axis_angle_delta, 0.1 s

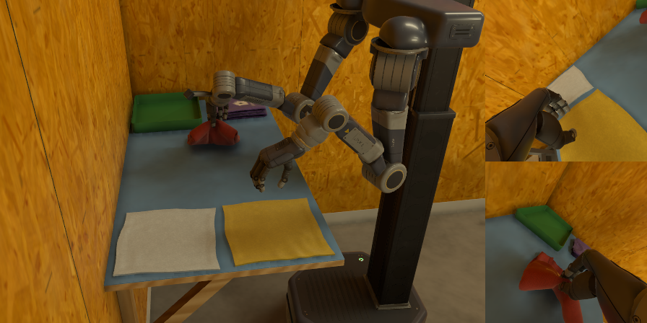R 526 -165 922, 3 -17 -98, 17 -97 18, 0, tips 15 38 125, 22 51 126, 5 51 126, -13 47 122, -28 49 109. L 378 260 944, 9 0 -100, -100 0 -9, 35, tips 15 -22 124, 21 -72 126, 4 -72 126, -13 -72 121, -28 -74 109. Base. Camera 505 1215 1564, -5 -86 -50, -100 6 -1

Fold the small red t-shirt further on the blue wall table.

right position: 0.0 -0.3 0.8; rotation: -0.72 0.12 0.69 0.7; thumb: 0.4 3.5 -1.7; index: -0.3 -2.1 -1.0; middle: 0.0 -1.1 -0.6; ring: 0.0 0.1 0.0; little: 0.0 0.1 0.0
left position: 0.0 0.0 0.0; rotation: 0.93 0.36 -0.03 0.1; gripper: 3.5; thumb: 0.0 0.0 0.0; middle: 0.0 0.1 0.0; ring: 0.0 0.0 0.0; little: 0.0 0.0 0.0
base: 0.0 0.0 0.0
